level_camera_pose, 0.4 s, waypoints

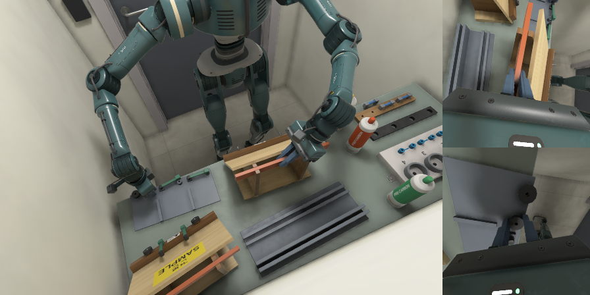R -347 822 319, 0 100 0, -68 0 74, 28. L 121 648 331, -55 81 -18, -32 -1 95, 9. Base. Camera 842, -8 86 51, 100 10 0
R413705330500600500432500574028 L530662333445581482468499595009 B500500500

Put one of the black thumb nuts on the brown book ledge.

R413696330500600500432500574000 L530662333445581482468499595000
